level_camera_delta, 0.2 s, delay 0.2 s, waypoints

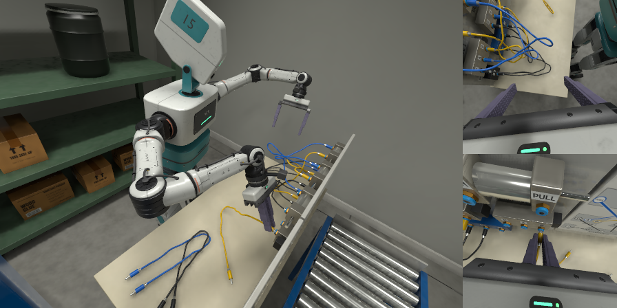R 214 596 431, 39 87 -30, -61 0 -79, 12. L 365 512 975, -16 91 -38, -92 0 38, 128. Base. Camera 764, 8 59 80, 99 -14 0

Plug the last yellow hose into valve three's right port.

R513501490498501496488 L501500500500499500500 B500500500
